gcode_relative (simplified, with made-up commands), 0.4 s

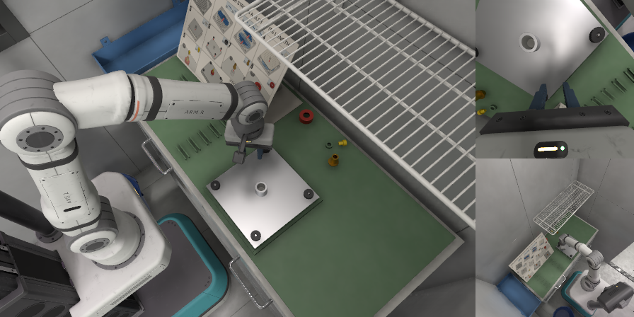R 484 -86 83, 0 0 -100, -69 72 0, 32. Base. Camera 262 -434 868, 21 41 -89, 80 -60 -9

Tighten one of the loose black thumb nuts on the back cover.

G91 G1 X30.7 Y0.2 Z-1.2 A-0.3 B-0.1 C46.4 S32.4
